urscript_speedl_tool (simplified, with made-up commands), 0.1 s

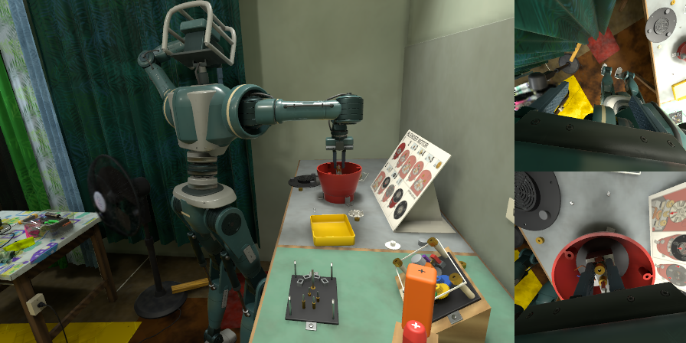R 324 400 1253, 0 100 0, 98 1 -21, 22. L -214 19 1502, 0 100 0, 69 0 -73, 110. Base. Camera 541, -2 30 95, 100 8 0

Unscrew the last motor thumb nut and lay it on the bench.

right: speedl(in_tool([-0.025, -0.040, -0.003, 0.00, 0.00, 0.00]), a=5)
right: rq_move(204)
left: speedl(in_tool([0.000, 0.000, 0.000, 0.00, 0.00, 0.00]), a=5)
left: rq_move(0)
set_base([0.000, 0.000, 0.00])
